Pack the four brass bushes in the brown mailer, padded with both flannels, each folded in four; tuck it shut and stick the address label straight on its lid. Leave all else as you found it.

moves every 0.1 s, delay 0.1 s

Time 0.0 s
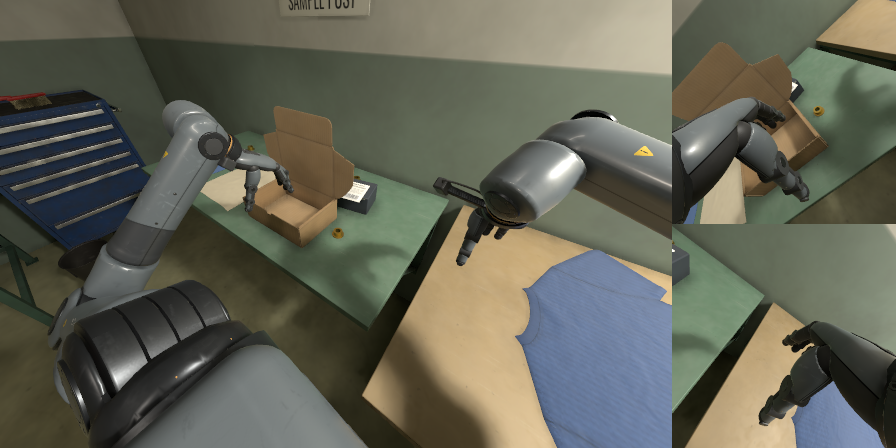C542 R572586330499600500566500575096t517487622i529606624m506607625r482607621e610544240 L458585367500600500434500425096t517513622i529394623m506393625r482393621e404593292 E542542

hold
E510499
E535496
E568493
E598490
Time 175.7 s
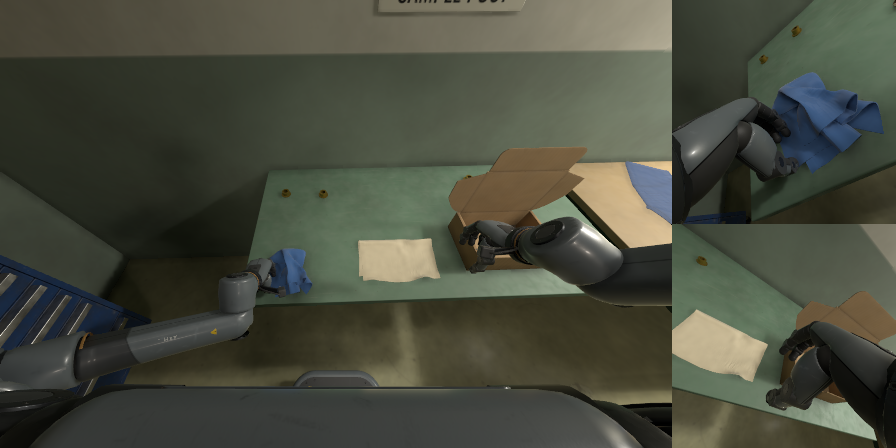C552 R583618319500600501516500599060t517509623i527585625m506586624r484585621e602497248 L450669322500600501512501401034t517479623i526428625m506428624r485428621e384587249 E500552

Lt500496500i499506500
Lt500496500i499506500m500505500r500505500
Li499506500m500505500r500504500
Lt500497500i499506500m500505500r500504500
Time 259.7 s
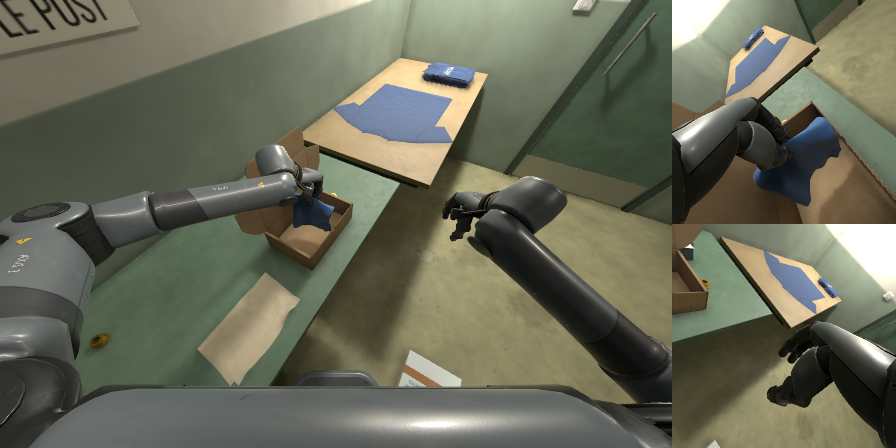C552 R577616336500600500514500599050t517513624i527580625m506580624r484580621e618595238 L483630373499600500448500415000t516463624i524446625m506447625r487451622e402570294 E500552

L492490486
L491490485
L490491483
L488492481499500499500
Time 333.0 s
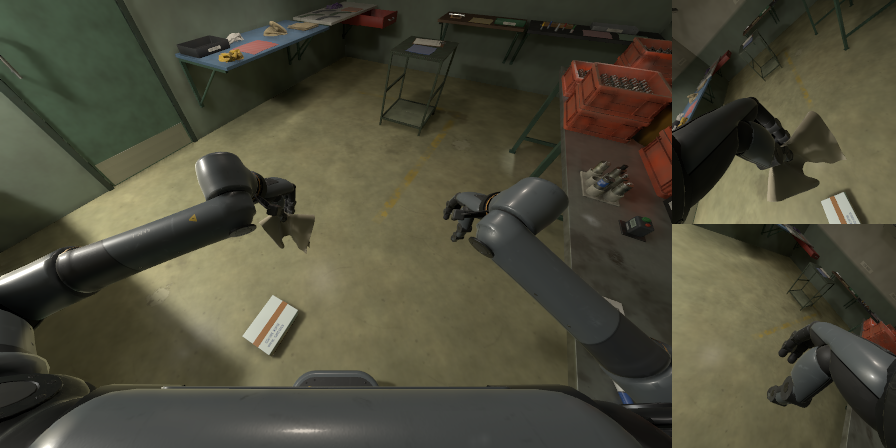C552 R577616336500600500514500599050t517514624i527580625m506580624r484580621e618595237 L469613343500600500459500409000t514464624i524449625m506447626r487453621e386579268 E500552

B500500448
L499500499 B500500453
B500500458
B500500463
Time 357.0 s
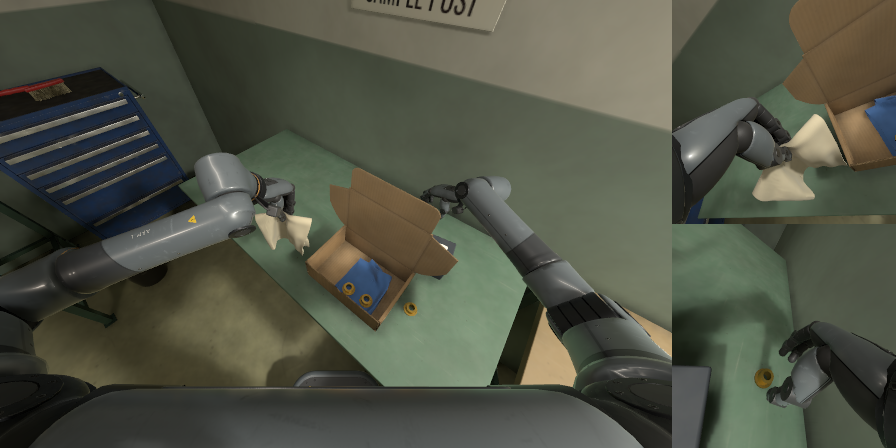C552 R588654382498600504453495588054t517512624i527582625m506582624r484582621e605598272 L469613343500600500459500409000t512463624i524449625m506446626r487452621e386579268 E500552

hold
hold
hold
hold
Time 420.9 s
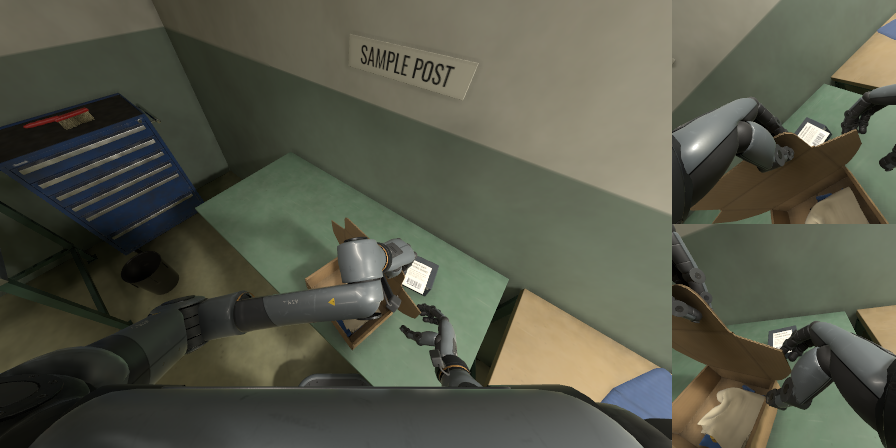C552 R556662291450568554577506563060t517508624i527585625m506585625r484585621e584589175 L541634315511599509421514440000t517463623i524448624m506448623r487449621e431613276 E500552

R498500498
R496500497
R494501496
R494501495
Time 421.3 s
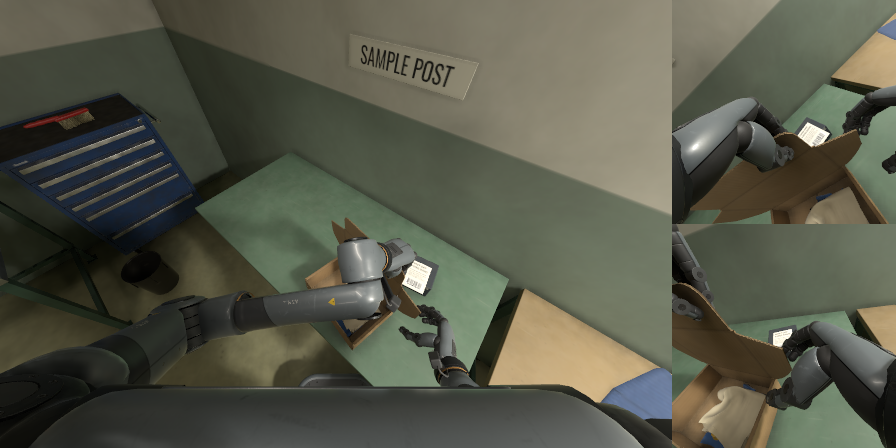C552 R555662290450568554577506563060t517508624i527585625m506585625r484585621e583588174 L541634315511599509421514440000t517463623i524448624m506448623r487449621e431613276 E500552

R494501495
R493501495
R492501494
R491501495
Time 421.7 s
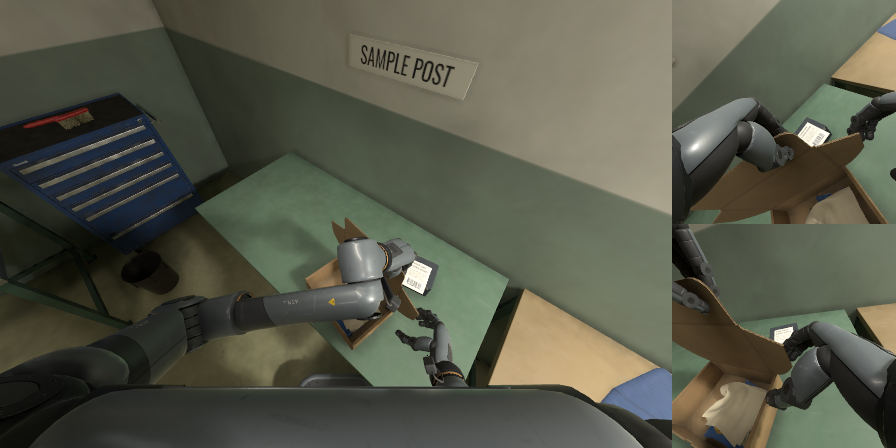C552 R552662288451568554577505563061t517508624i527585625m506586625r484585621e582588173 L541634315511599509421514440000t517463623i524449624m506448623r487449621e431613276 E500552

R490501496
R490501496
R491501497
R492501498i500497499
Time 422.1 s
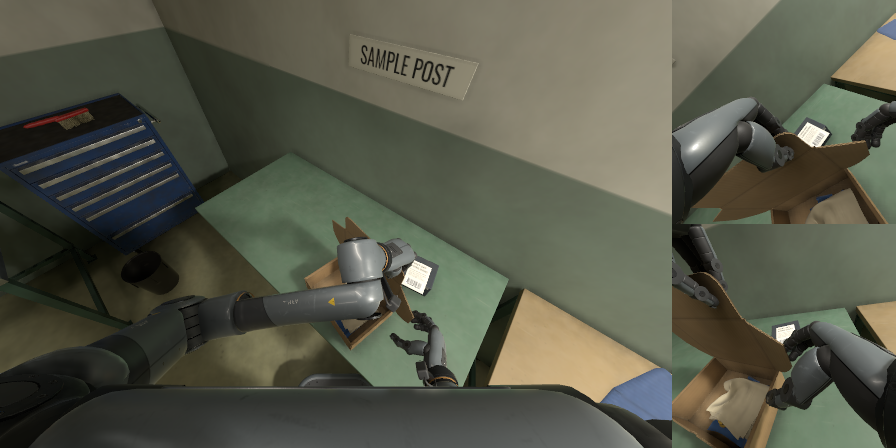C552 R549663286451568554577505563061t517508624i527587625m506585625r484585621e580587173 L540634315511599509421514440000t517463623i524449624m506448623r487448621e431613276 E500552

R493501499i500496500
R494501499
Ri500495500
R497501500
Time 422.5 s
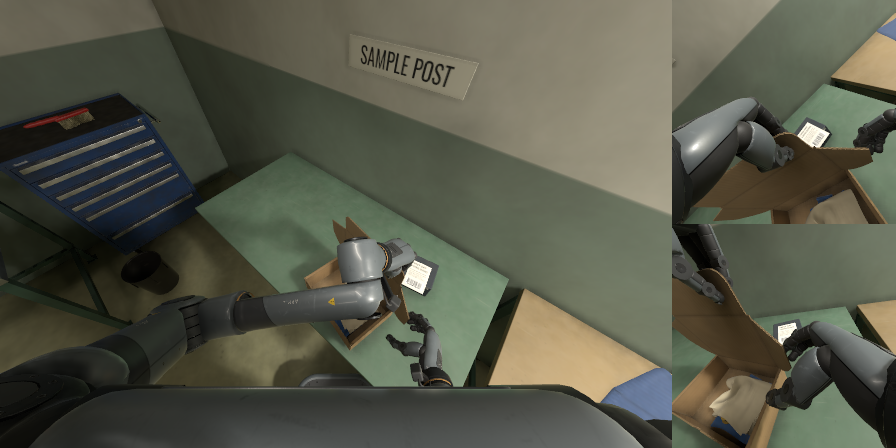C552 R546663286451568554577505563061t517508624i527587625m506585625r484585621e579588172 L540634315511599509421514440000t516463623i524449624m506448623r487448621e431613276 E500552

Ri500495500
R499500500
R499500500i500495500 Lt504482493m500504498
R497501499500500499500
R494501499
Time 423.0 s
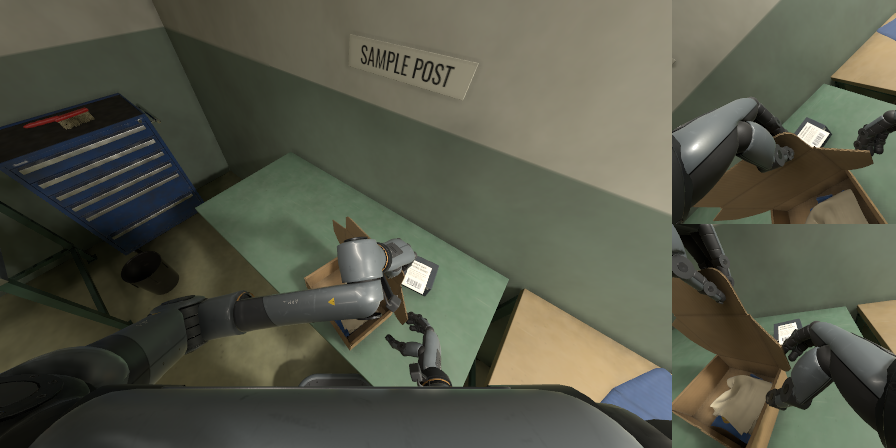C552 R546663286451568554577505563060t517508624i527586624m506585625r484585621e579588172 L540634315511599509421514440000t517463623i524449624m506448623r487448621e431613276 E500552

R492501499i500495501
R491502499
R490502500
R489501501
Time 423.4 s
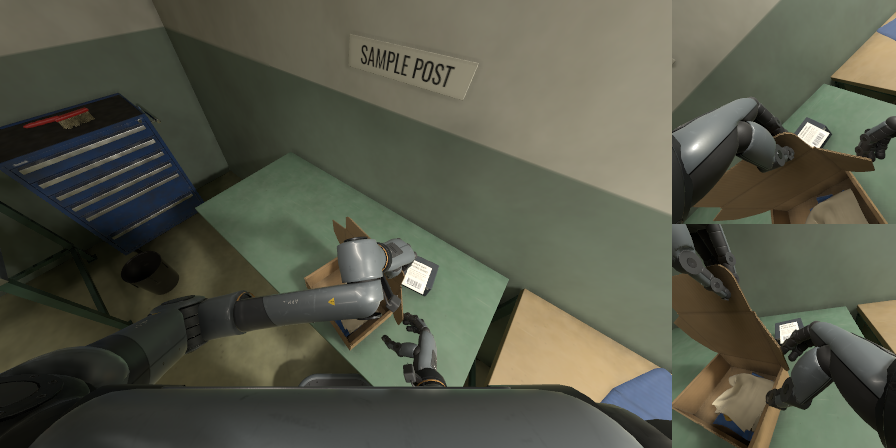C552 R543663285451568555578505563060t517508624i527585625m506585625r484585621e577589172 L540634315511599509421514440000t517463623i524449624m506448623r487448621e431613276 E500552

R489501502
R488501503
R488501505
R488501506i500496499
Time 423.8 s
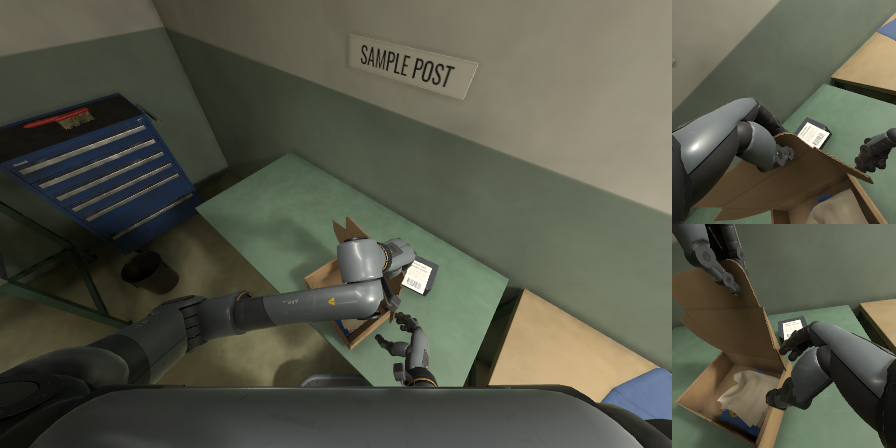C552 R539664286452568555578505563060t517508624i527585625m506585625r484585621e574591173 L540634315511599509421514440000t517463623i524449624m506448623r487448621e431613276 E500552

R489501506
R490500507
R491500508i500498500
R492500508i500499500
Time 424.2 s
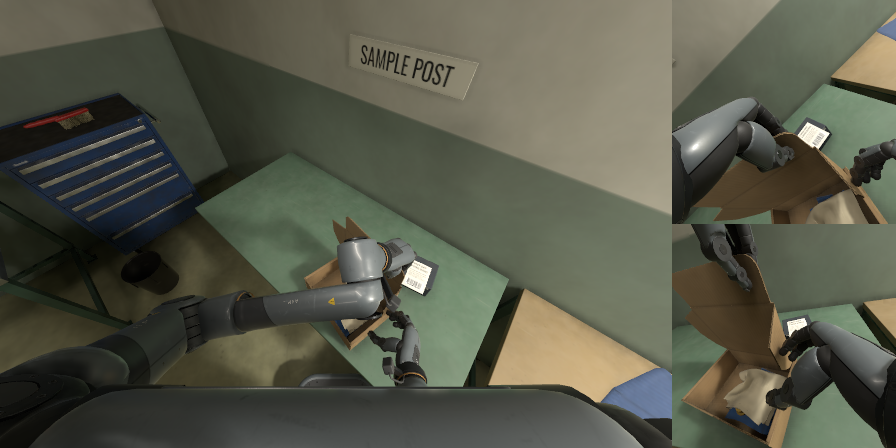C552 R534664288451568554578505563059t517508624i527582624m506585625r484585621e570594174 L540634315511599509421514440000t517463623i524449624m506448623r487448621e431613276 E500552

R493500507i500500501
R494500507
R495500507i500501500e498506505
R496500506e499506504
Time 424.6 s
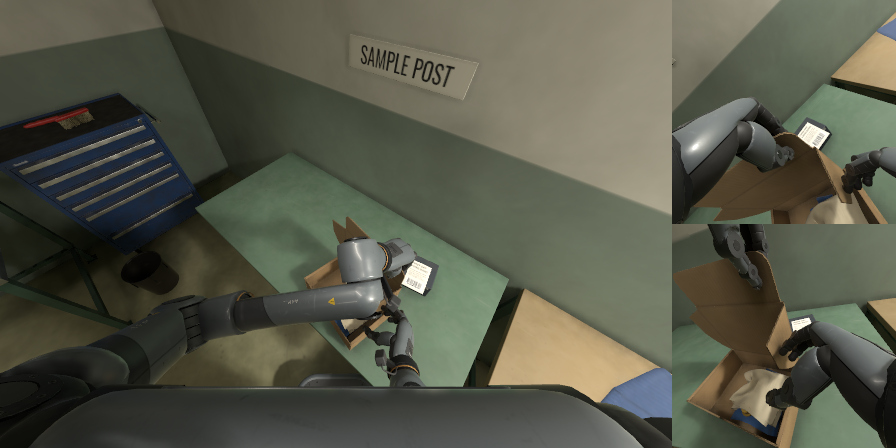C552 R531664291451568554577505563059t517508624i527583625m506585625r484585621e566597175 L541634315511599509421514440000t517463623i524449624m506448623r487448621e431613276 E500552

hold
Ri500501500
R500500501
Ri500502500
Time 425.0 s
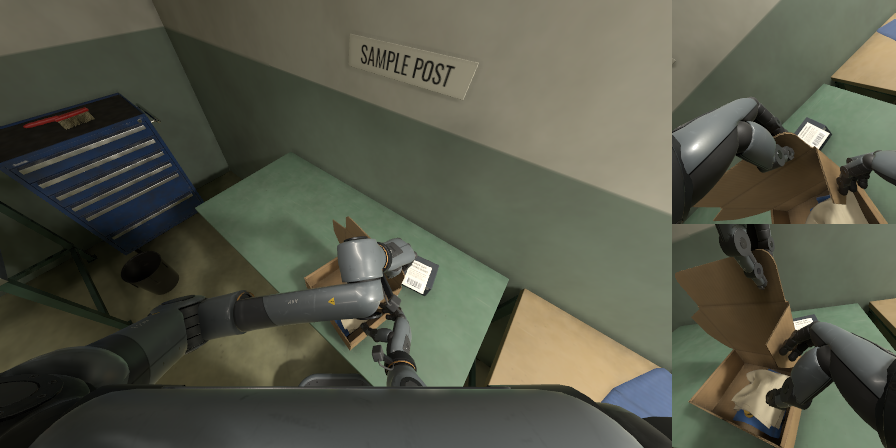C552 R530664293451568554577505563059t517508624i527583625m506585625r484585621e566598176 L541634315511599509421514440000t517463623i524449624m506448623r487448621e431613276 E500552

hold
R500500500
R503500496i500503500
R506500493
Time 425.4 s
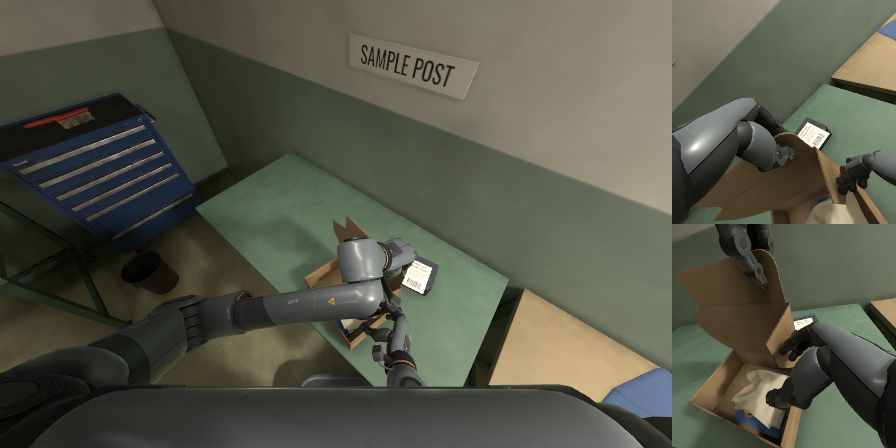C552 R530664293451568554577505563059t517508624i527583625m506585625r484585621e566598176 L541634315511599509421514440000t517463623i524449624m506448623r487448621e431613276 E500552

R509499490
R511499488
R512499486i500502500
R512500485e523487497
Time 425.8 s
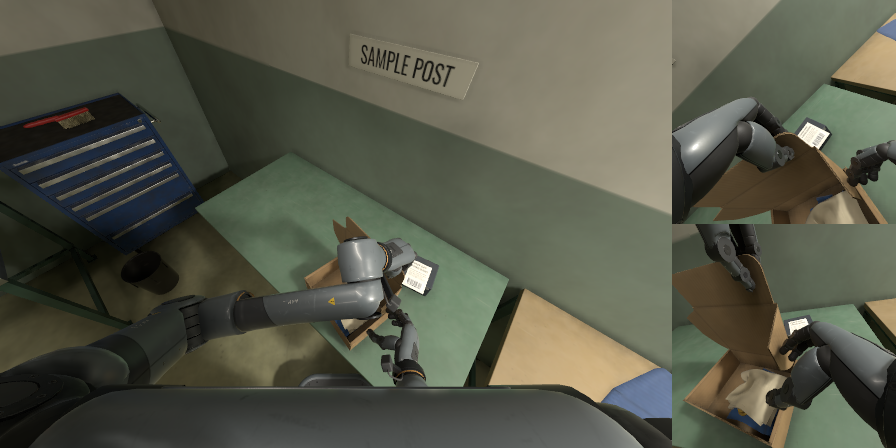C552 R535664288451568554577505563060t517508624i527585625m506585625r484585621e570594174 L541634315511599509421514440000t517463623i524449624m506448623r487448621e431613276 E500552

R511500486e530489502
R511500488i500499500e531490504
R510499489e526491504
R508499491500500501500i500498500e520491503
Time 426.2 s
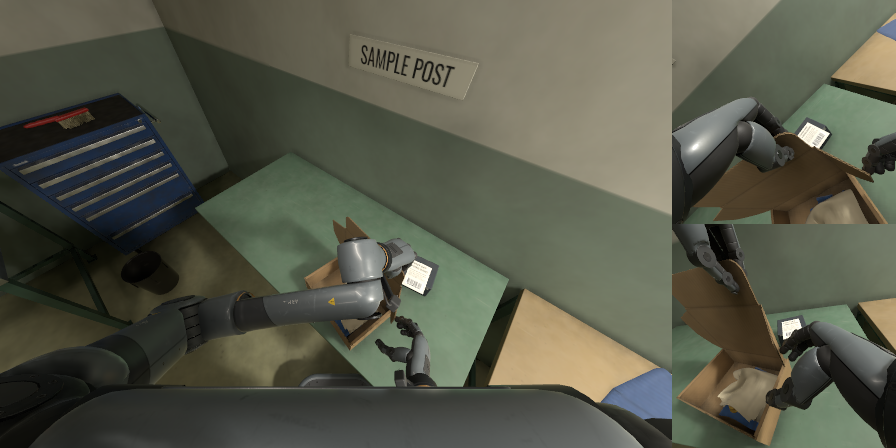C552 R540664282451568554577505563061t517508624i527586625m506585625r484585621e581589174 L541634315511599509421514440000t517463623i524449624m506448623r487448621e431613276 E500552

R504500495e511495502
Re504499501
hold
hold
R505500503
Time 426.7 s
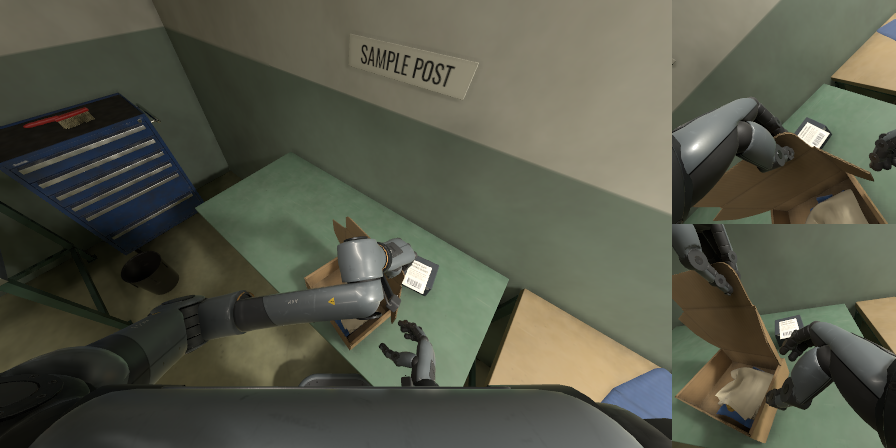C552 R541663281451568554577505563060t517508624i527585625m506585625r484585621e587587175 L541634315511599509421514440000t517463623i524449624m506448623r487448621e431613276 E500552

R510501507499500500500 Lt502482493i499510496
R513503509
R514503510
R516503511
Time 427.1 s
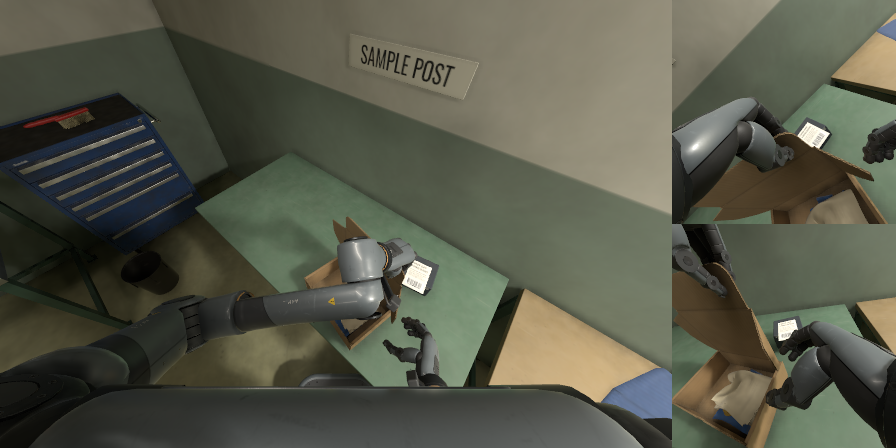C552 R545664283451568554577506563060t517508624i527585625m506585625r484585621e588587176 L541634315511599509421514440000t517463623i524449624m506448623r487448621e431613276 E500552

R517504513499500501500
R517505515
R515505515
R514504514
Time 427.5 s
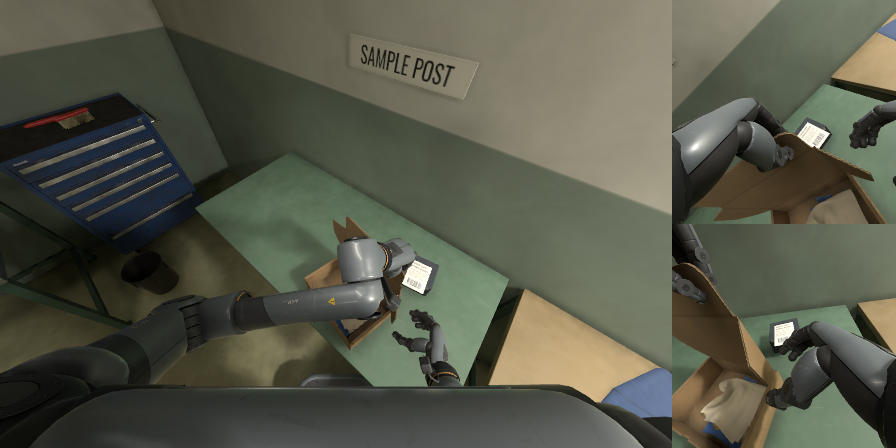C552 R552666289450568553577507563060t517508624i527585625m506585625r484585621e590589179 L541634315511599509421514440000t517463623i524449624m506448623r487448621e431613276 E500552

R512504513
R508503513
R505502511
R502501507
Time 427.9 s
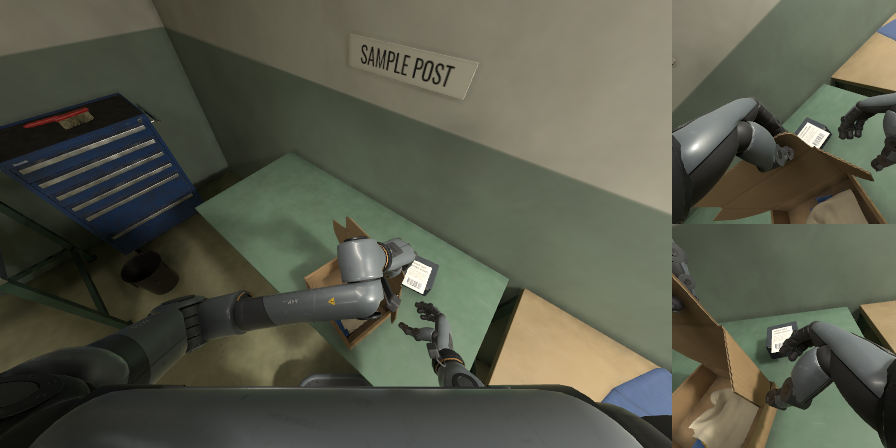C552 R557667295450568553577507563060t517508624i527585625m506585625r484585621e592593182 L541634315511599509421514440000t517463623i524449624m506448623r487448621e431613276 E500552

hold
hold
hold
R493500502501501499500t500501500i500499500m500499500r500499500
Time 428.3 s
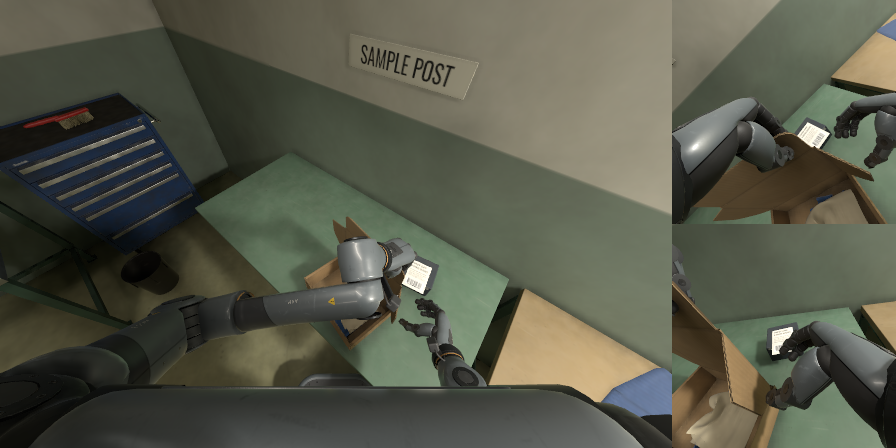C552 R558668297450568553577507563060t517508624i527585625m506585625r484585621e592594184 L541634315511599509421514440000t517463623i524449624m506448623r487448621e431613276 E500552

R488500504
R488500504e497507504
R491500503
R492501503
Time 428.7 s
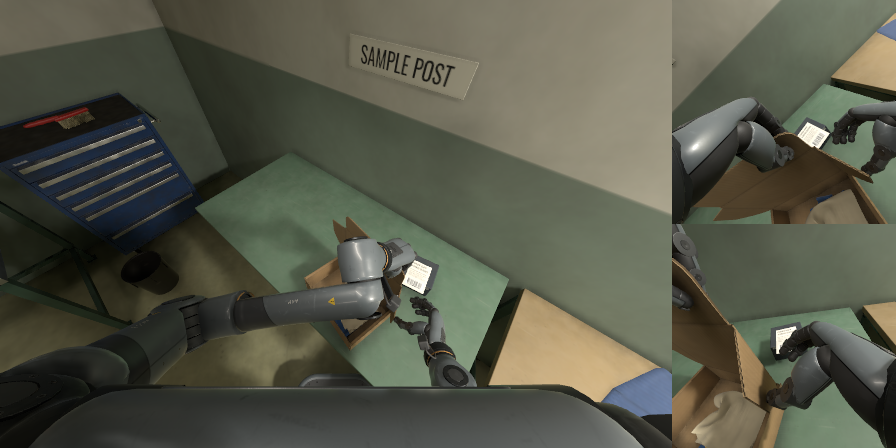C552 R554668298451568554578506562058t516509624i527584625m506584625r484584621e591596184 L541634315511599509421514440000t517463623i524449624m506448623r487448621e431613276 E500552

R492501503
R493500504
R493500505
R492500505t501500500
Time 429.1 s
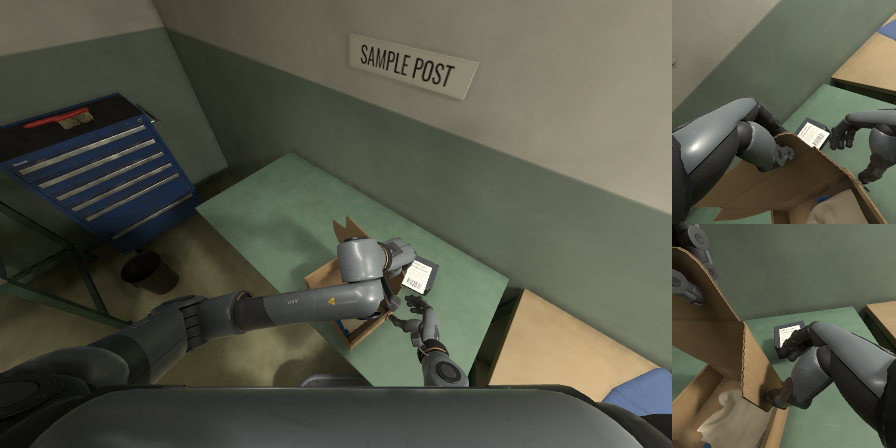C552 R550668300451568554578506563058t516509623i527584625m506584625r484584621e589598186 L541634315511599509421514440000t517463623i524449624m506448623r487448621e431613276 E500552

R492500505
R494499507
R496499508 Lt504482493
R496500508
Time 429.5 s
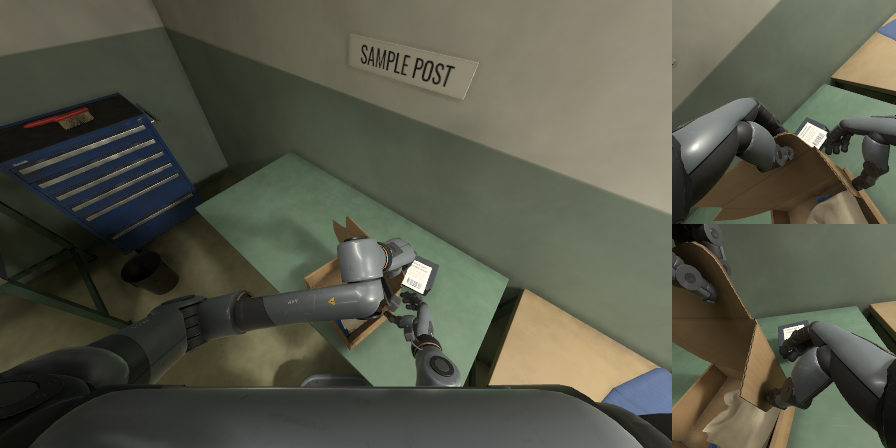C552 R548668302451568554578506563058t516509623i527584625m506584625r484584621e588601187 L541634315511599509421514440000t517463623i524449624m506448623r487448621e431613276 E500552

R496500508r500498500
R497500507t501505500i500497500m500498499
R498499507t501510500i500495500m500497499r500497500
R499499508t501517499i499491500m500495500
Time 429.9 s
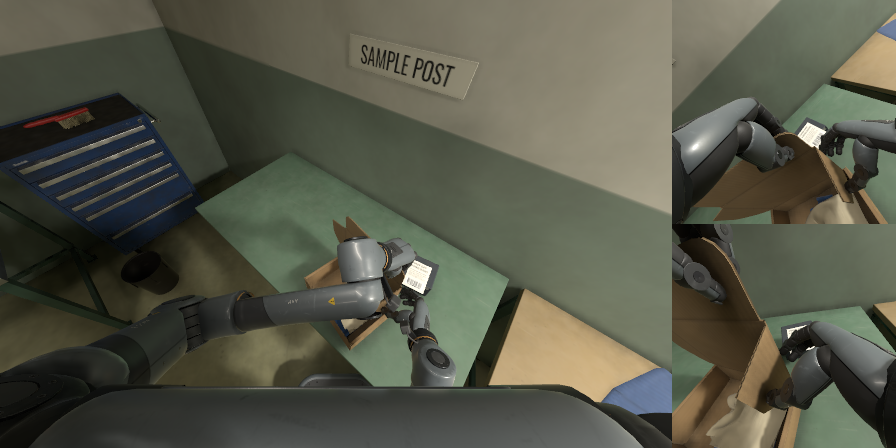C552 R546668305451568554578506563057t516510623i527583625m506583624r484583621e587604190 L541634315511599509421514440000t517463623i524449624m506448623r487448621e431613276 E500552

R499499508t502522497i499489499m500494499r500496500
R500499506t503525495i499486498m500491499r500496500e503503506
R501499506t502517496m500492499r501494500
R501499506t501506499i500496500m500494500
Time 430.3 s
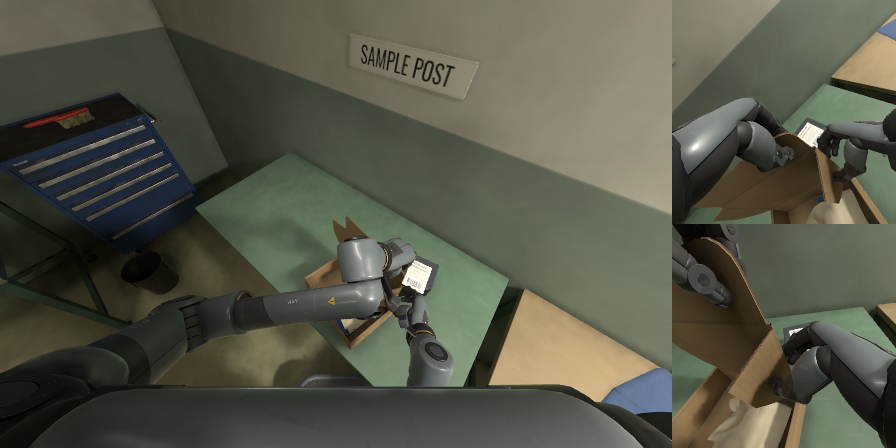C552 R546668308451568554578506563026t516530621i526569623m506575623r485579621e588605192 L541634315511599509421514440000t517463623i524449625m506448623r487448621e431613276 E500552

R501499505t500489503i500505502m500500502r500498500
R500499504t501489503m500500501r500496500
R500499503t501492502i500501501m500499501
R499499503t502500501m500499500r501492500
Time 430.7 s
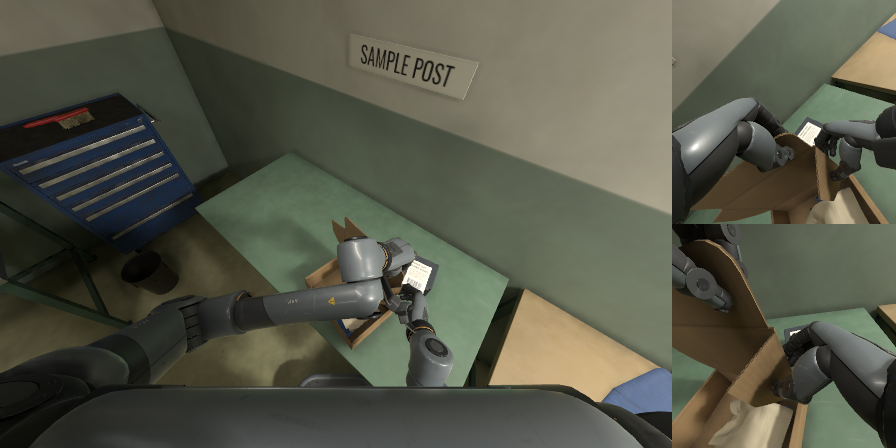C552 R546667310451568554578506563033t515523623i526571625m506573625r485574621e588606194 L540634315511599509421514440000t517463623i524449625m506448623r487448621e431613276 E500552

R499499503t502507499i500495499m500499499r501493500
Ri500497499
R499499502t502508499i500497499m500498500r500496500
R500499503
